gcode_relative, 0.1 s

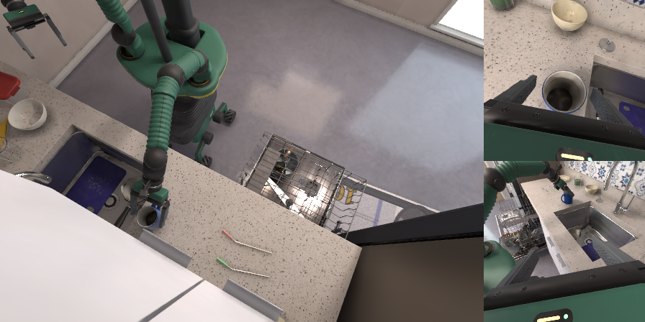R 372 -245 1209, 42 74 -52, 90 -40 16, 110. L 768 360 1017, 67 1 -74, 2 -100 0, 110. Base. Camera 752 723 2000, -32 -13 -94, -41 91 1

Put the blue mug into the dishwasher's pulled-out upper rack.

G4 P0
